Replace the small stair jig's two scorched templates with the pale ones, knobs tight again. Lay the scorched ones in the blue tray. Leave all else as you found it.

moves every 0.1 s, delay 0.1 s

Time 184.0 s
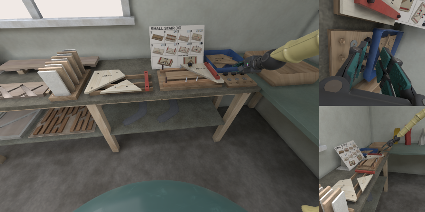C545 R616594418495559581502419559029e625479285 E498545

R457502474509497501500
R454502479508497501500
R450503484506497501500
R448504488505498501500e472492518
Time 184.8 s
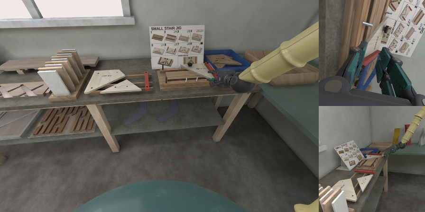C545 R574597404489541590500409542029e608472291 E498545

R445504493504499501500
R444503493504498501500
R444504492504498500500e457501523
R444505492505498500500e453502523
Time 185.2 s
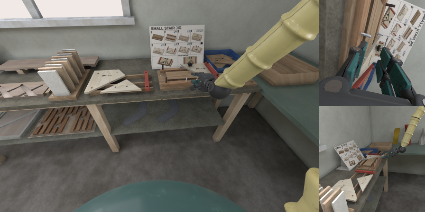C545 R550598401487536592500407536029e591471301 E498545

R444504493505498501500e454504521
R445504493504498501500
R445504492504499500500
R444504492504499500500e452507514
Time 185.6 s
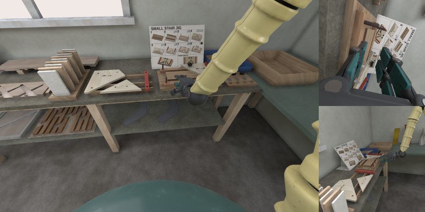C545 R526600398485530594499405530029e570472310 E498545

R444504492504498501500e452508512
R445504492504498501500e453509511
R445504492505498501500e453510509
R445504492504498500500e454512506
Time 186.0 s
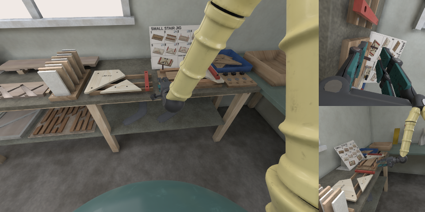C545 R503602395484524596499403524029e549475316 E498545

R445504492504498500500e455512504
R445503493504499501500e456513503
R445504492504499501500e460515504
R445504492505498500500e477520514
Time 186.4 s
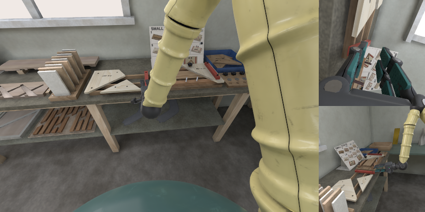C545 R479604392482518597499402518029e529480318 E498545

R445504492505498500500e492527524
R446505493504498501500e494530527
R446504492504498501500e493532527
R445504492504498500500e492536528
